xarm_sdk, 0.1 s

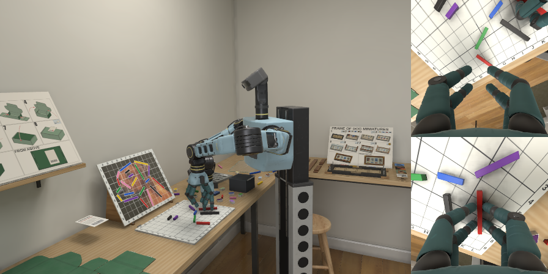R 337 1 23, -1 0 -100, -14 -99 0, 9, tips 19 -12 131, 19 13 131, -19 13 131, -19 -12 131. L 405 164 115, 0 0 -100, -96 -28 0, 25, tips 19 21 131, 19 -21 131, -19 -20 131, -19 20 131. Base. Camera 600 1410 585, -18 -97 -15, -98 19 -4
right.set_servo_cartesian([336.5, 1.1, 23.3, 179.8, 0.4, -8.0])
right.set_gripper_position(68)
right.move_thumb(18.8, -12.0, 130.9)
right.move_index(18.6, 13.1, 131.1)
right.move_middle(-18.6, 12.9, 131.5)
right.move_ring(-18.6, -11.8, 131.4)
left.set_servo_cartesian([404.5, 164.4, 115.2, -180.0, 0.1, -74.0])
left.set_gripper_position(192)
left.move_thumb(18.5, 20.8, 131.0)
left.move_index(18.6, -20.7, 131.1)
left.move_middle(-18.6, -20.3, 130.8)
left.move_ring(-18.6, 20.1, 130.9)
base.move(0.0, 0.0, 0.0)

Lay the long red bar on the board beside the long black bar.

right.set_servo_cartesian([337.1, -0.5, 38.8, 179.8, 0.4, -8.0])
right.set_gripper_position(198)
right.move_thumb(18.8, -21.0, 130.9)
right.move_index(18.6, 22.1, 131.1)
right.move_middle(-18.6, 21.9, 131.5)
right.move_ring(-18.6, -22.8, 131.4)
left.set_servo_cartesian([404.4, 164.3, 115.3, -179.9, 0.2, -74.0])
left.set_gripper_position(195)
left.move_thumb(18.5, 21.4, 131.0)
left.move_index(18.6, -21.5, 131.1)
left.move_middle(-18.6, -21.2, 130.9)
left.move_ring(-18.6, 20.0, 130.7)
base.move(-0.1, 0.1, 0.0)
